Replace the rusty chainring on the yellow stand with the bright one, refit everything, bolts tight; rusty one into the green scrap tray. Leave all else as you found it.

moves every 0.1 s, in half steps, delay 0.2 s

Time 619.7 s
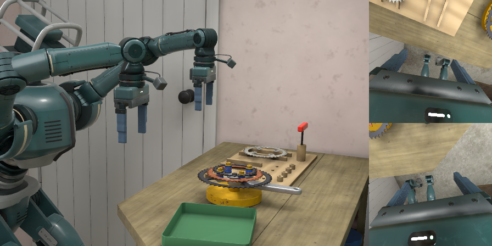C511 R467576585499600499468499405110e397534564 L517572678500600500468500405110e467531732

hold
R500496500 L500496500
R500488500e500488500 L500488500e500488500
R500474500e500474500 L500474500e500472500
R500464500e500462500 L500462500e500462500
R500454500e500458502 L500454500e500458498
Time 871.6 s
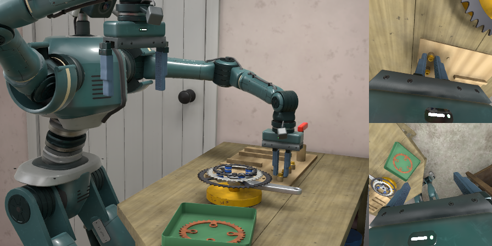C511 R476535505499600500425500434110e406503516 L573614633500600500410500543019e535545695

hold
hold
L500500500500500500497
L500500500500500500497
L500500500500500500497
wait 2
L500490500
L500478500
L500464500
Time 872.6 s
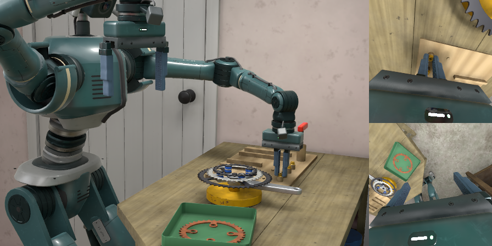C511 R476535505499600500425500434110e406503516 L573614633500600500410500543012e535545695

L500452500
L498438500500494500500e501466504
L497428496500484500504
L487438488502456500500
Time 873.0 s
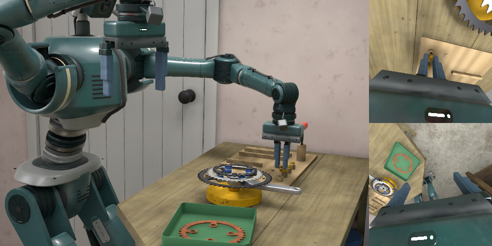C511 R476535505499600500425500434110e406503516 L573607633500600500410500543013e535542696

L479458479502428500500
L473480472500408500500e502486484
L470492470500398500500e500488488
L470498470500394500500e500492486
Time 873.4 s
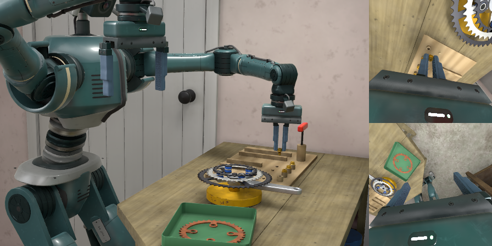C511 R476535505499600500425500434110e406503516 L570594630500600501401500512012e535536695

L470502468500394502500
L470500468500394500500
L470500470500394500500
L470500470500394500500e501496480
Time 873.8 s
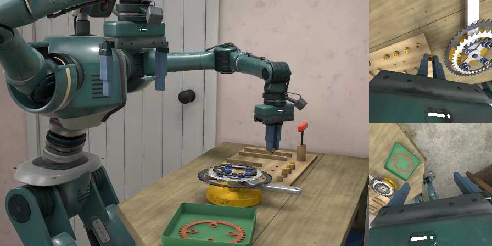C511 R476535505499600500425500434110e406503516 L563593622500600500428500430012e536534691

L470502470500394500500e498490482
L470502470500392500500
L470500470500392500500
L470498470500394500500
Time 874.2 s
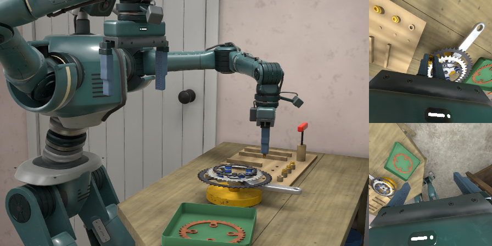C511 R476535505499600500425500434110e406503516 L557593616500600500490500400012e536533687

L470500470500394500500e497490475
L472500470498398500500
L473500474500408500500
L482502482500434502500
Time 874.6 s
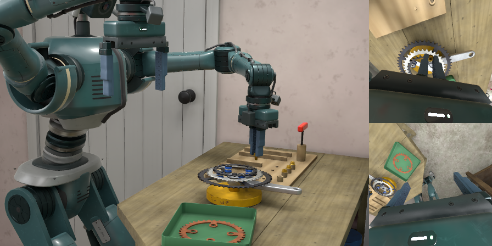C511 R476535505499600500425500434110e406504516 L550593608500600500572500431012e535532681

L489506489500460500500
L495504495500480500500
hold
hold
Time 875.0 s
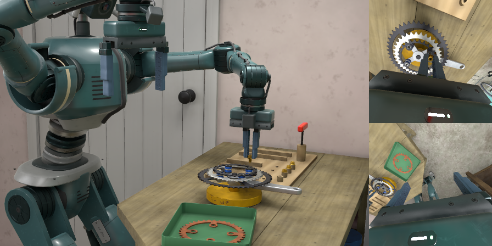C511 R476535505499600500425500434110e406504516 L546594605500600500595500468012e535533678

L502508500500500500500
L502514500500498500500
L500516500
L500512500
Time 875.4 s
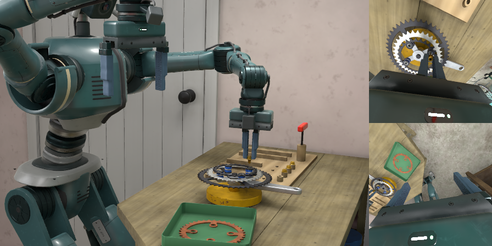C511 R476535505499600500425500434110e406504516 L546595605500600500595500469012e535533678

L500508500
L500506500500498500500
L500506500
L500508500
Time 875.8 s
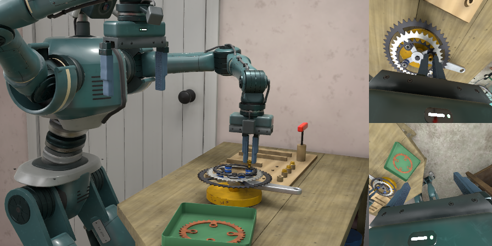C511 R476535505499600500425500434110e406504516 L546597605500600500595500470012e535535678

L500510500
L500510500
hold
hold
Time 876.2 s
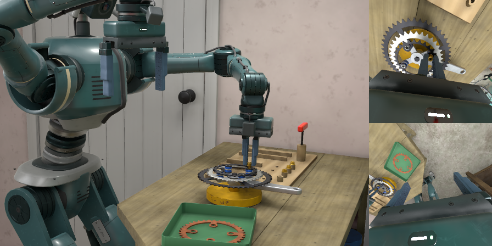C511 R476535505499600500425500434110e406504516 L546599605500600500596500471012e535536678

hold
L502500498500516498500
L502500498500534498500
L502500498498560500500
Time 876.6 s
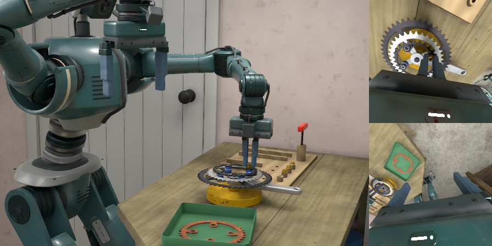C511 R476535505499600500425500434110e406504516 L546600605500600500596500471012e535536678

L502500498498584500500e500498502
L502500498500596500500
L502500498500602500500
L502500498498604500500
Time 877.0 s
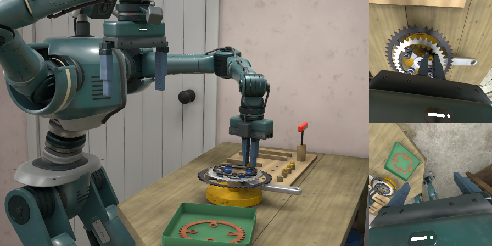C511 R476535505499600500425500434110e406504516 L546600605500600500568500427012e535536678

L502500498498604500500e500498500
L502500498498604500500
L502500498498602500500
L502500498498602500500
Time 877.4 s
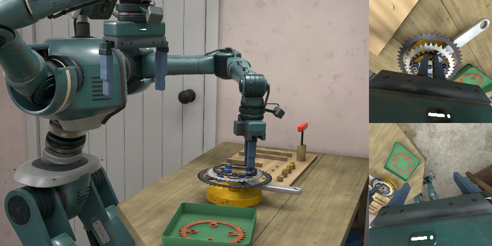C511 R476535505499600500425500434110e406504516 L546600605500600500498500400012e535537678

L502500498498604500500e500498498
L502500498498604500500
L502500498498604498500
L502500500498604498500
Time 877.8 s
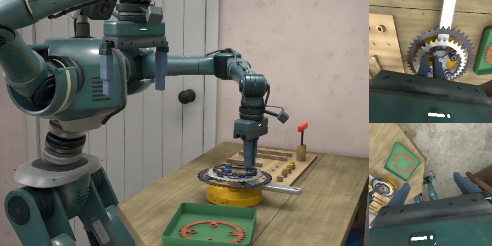C511 R476535505500600500425500433110e406504516 L546600605499600500428500430012e535537678

L502500500500604500500e500500500
L502500500500602500500
L502500498500602500500
L502500498500602500500e500502502
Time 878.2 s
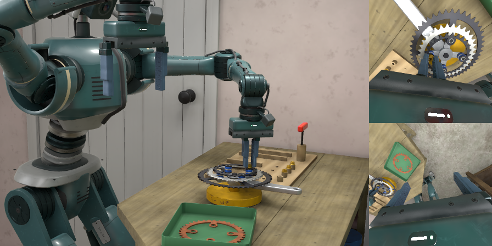C511 R476535505500600500425500433110e406504516 L546600605500600500400500501012e535538678

L502500498498602500500
L502500500498602500500
Re500500502 L502500500498602500500e500496500
L502500498500602498500
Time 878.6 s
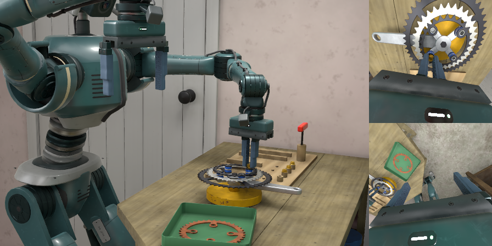C511 R476535505500600500425500434110e406503516 L546600605500600500429500571012e535539678

L502498498500602498500
L502498498498602500500
L502498498498602500500e499500504
L502498498498602500500
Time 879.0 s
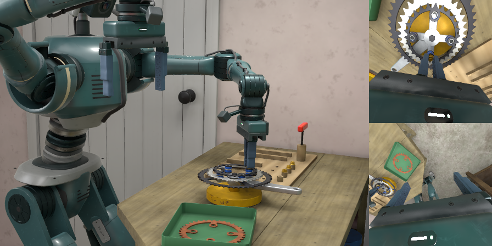C511 R476535505499600500425500434110e406503516 L546600605500600501499499600012e535539678

L502498498498602500500
L502498498498600500500e500498500
L502498498498592500500
L502498498498570500500
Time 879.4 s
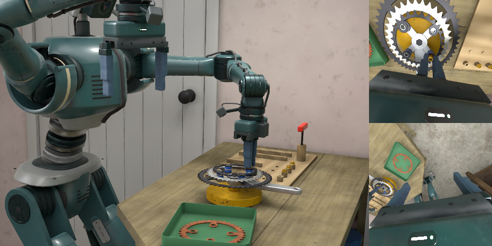C511 R476535505499600500425500433110e406503516 L546600605500600501569500572012e535539678

L502498498498546500510
L502498498500522500508
hold
hold
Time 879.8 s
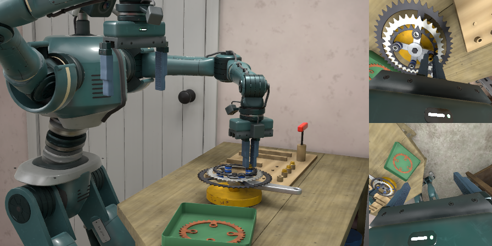C511 R476535505499600500425500434110e406503516 L546600605500600500594500533017e535540678

L498500500498498500500
L500500500498486500500
L500500500500468500500
Re500500502 L500500500502440500500e500494498
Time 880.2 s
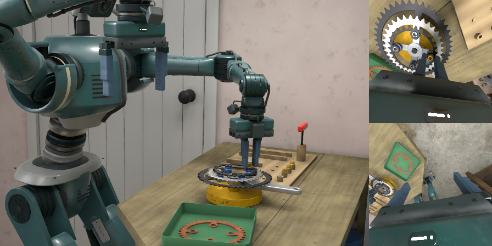C511 R476535505499600500425500434110e406503516 L546600605500600500594500534020e535540678

L500500500500416500500
L500500500500404500500
L500500502500400500500e500498500
Re502506498 L500500500500398500500
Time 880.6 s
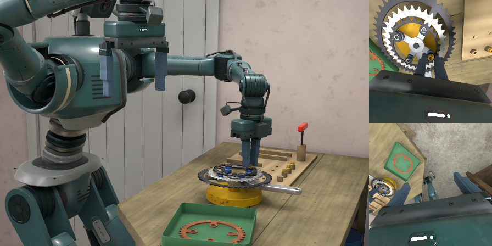C511 R476536505499600500425500434110e406503516 L546600604500600500572500569020e535539678

L500500500500398500500
L500500500502398500500e500498498
L500500500502398500500
Re498498502 L500502500500398500500e500494500
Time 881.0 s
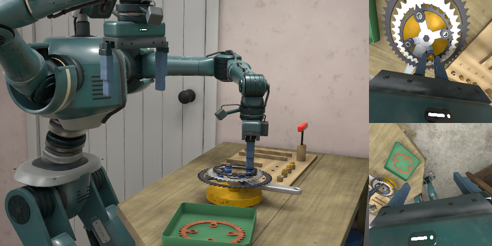C511 R476535505499600500425500434110e406503516 L546600605500600500494500600020e535539678

L500502500500398500500
L500498500500398500500
Re500500502 L500498500500398500500e500496500
L500500500500398500500
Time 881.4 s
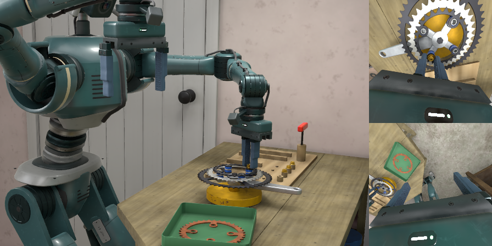C511 R476535505499600500425500434110e406503516 L547600605500600500426500567020e535539678

L500500500500396500500
L500500500500396500500e500498502
L500500500500398500500
L500500500500398500500e500496500
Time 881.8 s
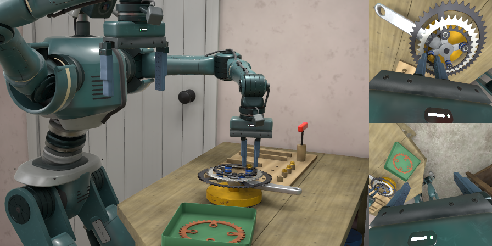C511 R476535505499600500425500434110e406503516 L546600605500600500400500495020e535538678

Re502506498 L500500500500398500500
L500500500500398500500e500496500
L498500500500398502500
L500500500500398500500e498494498
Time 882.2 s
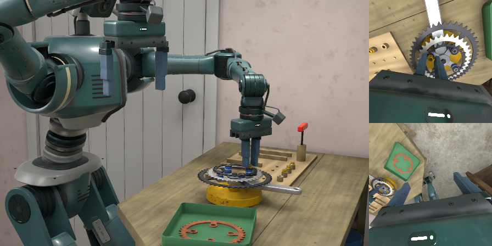C511 R476535505500600500425500433110e406503516 L547600605501600500425501434020e535538678

L500502500500398500500
L500498500500398500500
L500498500500398500500e500492500
L500502502500398500500
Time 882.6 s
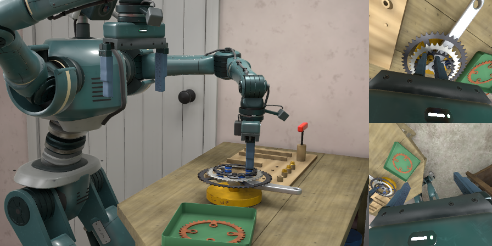C511 R476536505499600500425500434110e406504516 L546600604500600500503500400020e535537678

L500502500500398500500
L500502500500400500500
L500498500500408500500e500494500
L500498500500430500500
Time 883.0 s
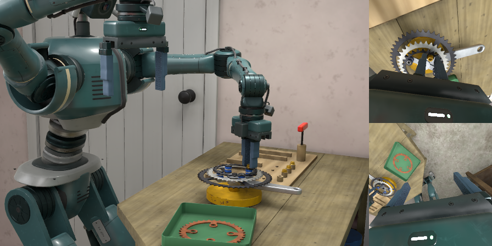C511 R476535505499600500425500433110e406504516 L546600605500600500572500431020e535537678

L500500498500456500500
L500502500500478500500
hold
hold
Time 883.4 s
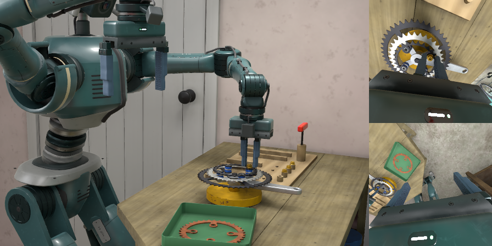C511 R476535505499600500425500434110e406503516 L546600605500600500595500470020e535536678

hold
L500500500500502500480
hold
L500500500500500500500
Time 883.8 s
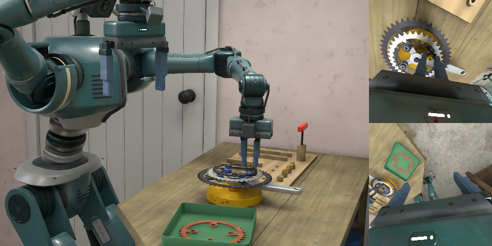C511 R476535505499600500425500434110e406503516 L546600605500600500596500471015e535536678

hold
L502500498500502500500
L502500498500514500500
L502500498500532500500
L502500498500560500500e498496498
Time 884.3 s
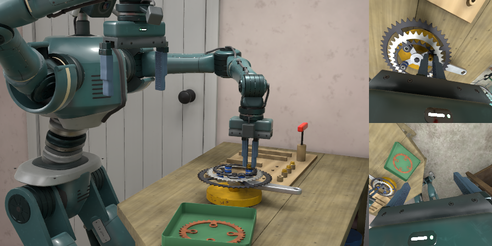C511 R476535505499600500425500434110e406503516 L546600605500600500595500469012e535536678

L502500498500584500500
L502500498500596500500
L502500498498602500500e501504504
L502500498498604500500
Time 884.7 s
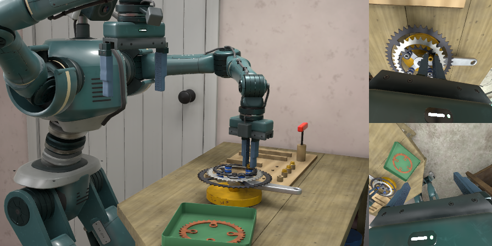C511 R476536505499600500425500434110e406505516 L546600605500600501575500434012e535536678

L502500498500604500500
L502500498500604500500e500502502
L502500498498602500500
L502500498498602500500
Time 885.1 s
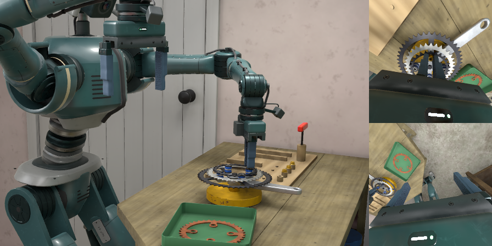C511 R476535505500600500425500433110e406503516 L546600605500600501497501400012e535537678

L502500498500604500500e498498500
L502500498498604500500
L502500498498604500500
L502500500500602500500e500498500
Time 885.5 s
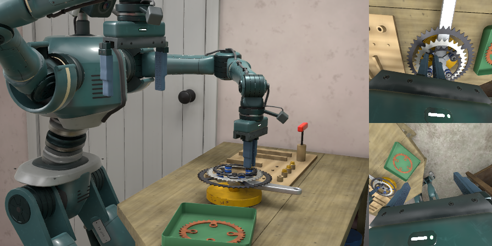C511 R476536505499600500425500434110e406505516 L546600605500600501428500431012e535538678

L502500498500602500500
L502500498500604500500
L502500498498604500500e502502502
Re498496498 L502500500498602500500
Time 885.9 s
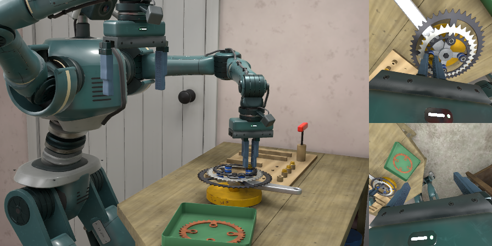C511 R476535505499600500425500434110e406504516 L546600605500600501400500501012e535538678

L502500500500602500500e500500502
L502500498500604500500
L502500498500604500500
L502500498500602500500e500500502
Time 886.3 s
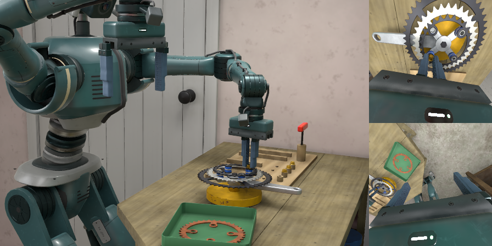C511 R476536505499600500425500434110e406504516 L546600605500600500430500571012e535539678

L502500498500602500500
L502500498500602500500
Re500500502 L502500498500602500500e500498500
L502500498500604500500
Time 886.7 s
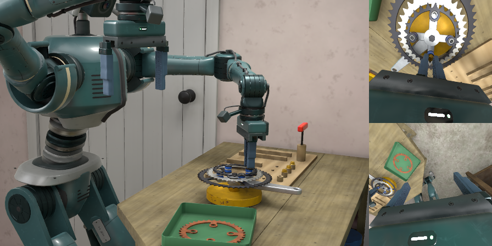C511 R476535505500600500425500434110e406503516 L546600605500600500500500600012e535539678

L502500498498602500500
L502500498498600500500
Re500500502 L502500498498594500500e500496500
L502500498498570500500
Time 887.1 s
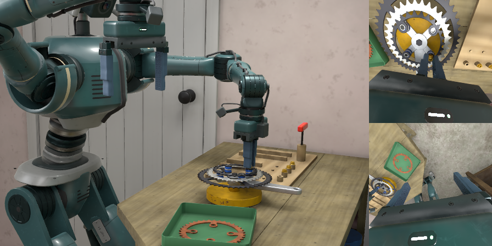C511 R476535505499600500425500434110e406503516 L546600605500600501569500572012e535540678

L502500498500544500510
L502500498500522500507
hold
hold
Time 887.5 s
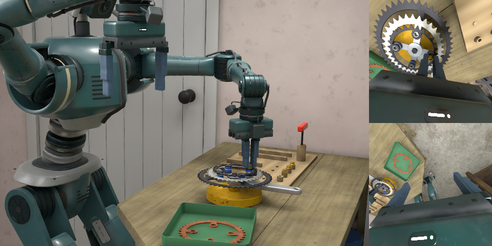C511 R476535505499600500425500434110e406503516 L547600605500600501594500533021e535539678

L498500500498498500500
L500500500500486500500
L500500502500468500500
L500500500500440500500
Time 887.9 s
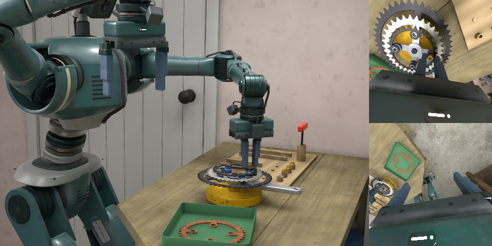C511 R476535505499600500425500434110e406503516 L546600605500600500594500534019e535539678

L500500500500416500500e500498502
Re502504498 L500500500500404500500
L500500500500400500500
L500500500500398500500e500498502
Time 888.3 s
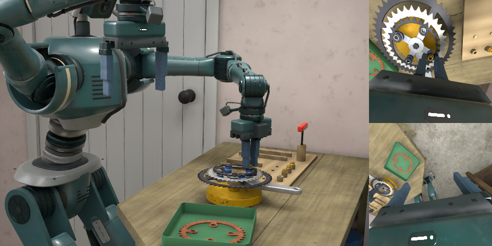C511 R476535505499600500425500434110e406503516 L546600605500600500572500569019e535539678

L500500500500398500500
L500500500500398500500e500496500
L500502500500398500500
L500500500500398500500
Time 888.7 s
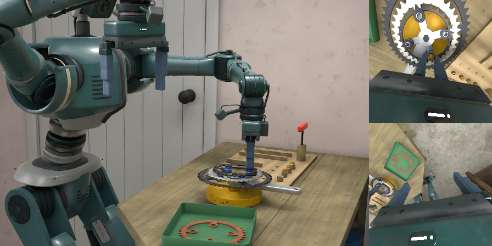C511 R476535505500600500425500433110e406503516 L546600605500600500504500600019e535539678

Re500500502 L500500500500398502500e500496498
L500500500500398500500
L500500500500398500500
Re500500502 L500500500500398500500e500496498
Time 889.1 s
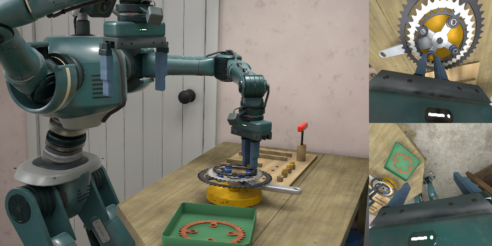C511 R476536505499600500425500434110e406503516 L547600605500600500426500567019e535538678

L500500500500396500500
L500498500500396500500
L500500500500398502500e500498500
Re503506496 L500500500500398502500
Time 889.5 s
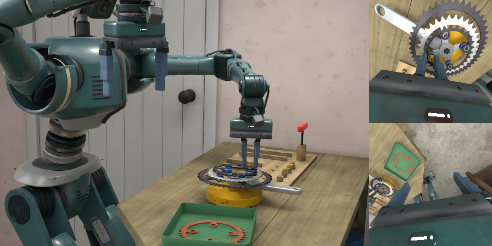C511 R476535505499600500425500434110e406503516 L546600605501600500400501496019e535538678

L500500500500398500500
L500500500502398500500e500498500
Re500500500 L500500500500398500500
L500502500500398500500e500496502
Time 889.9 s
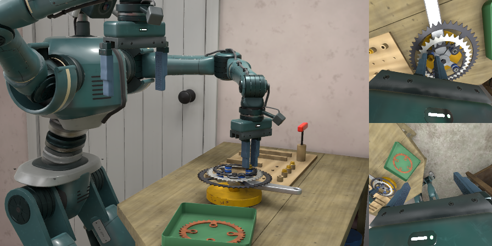C511 R476535505499600500425500433110e406503516 L546600605500600500432500427019e535538678

L500502500500398500500
L500496498500398500500e498490498
L498502502500398500500
L500498500500398500500
